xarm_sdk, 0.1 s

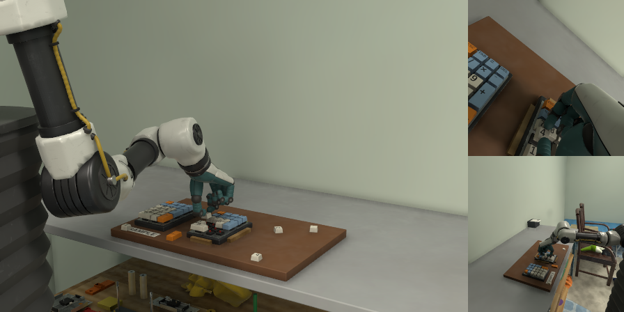R 456 -327 55, 0 0 -100, 94 -34 0, 4, tips 17 31 106, 18 58 108, 7 43 72, -10 40 64, -21 40 58. Base. Camera -771 -684 485, 95 23 -22, 23 -97 -1
arm.set_servo_cartesian([456.1, -327.2, 55.2, -180.0, -0.1, 70.0])
arm.set_gripper_position(38)
arm.move_thumb(17.2, 31.5, 106.2)
arm.move_index(18.4, 58.2, 107.9)
arm.move_middle(6.7, 43.3, 71.8)
arm.move_ring(-9.7, 40.3, 63.9)
arm.move_little(-20.9, 39.6, 57.7)
base.move(0.0, 0.0, 0.0)

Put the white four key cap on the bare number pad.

arm.set_servo_cartesian([454.1, -327.5, 52.6, -179.9, -0.2, 68.5])
arm.set_gripper_position(29)
arm.move_thumb(17.2, 31.8, 105.9)
arm.move_index(18.5, 57.4, 107.4)
arm.move_middle(6.7, 43.2, 71.7)
arm.move_ring(-9.8, 40.2, 63.6)
arm.move_little(-20.6, 39.7, 57.7)
